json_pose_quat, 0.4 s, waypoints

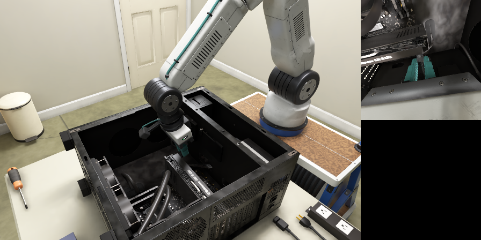R 693 -82 167, -26 2 -96, -7 -100 0, 17. Camera 1045 389 721, -47 -65 -60, -80 59 -1
{"arm": {"position": [0.693, -0.082, 0.167], "rotation": [0.005, -0.990, 0.035, 0.134], "gripper": 0.017}}

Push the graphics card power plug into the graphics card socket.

{"arm": {"position": [0.699, -0.082, 0.170], "rotation": [0.006, -0.991, 0.034, 0.133], "gripper": 0.011}}
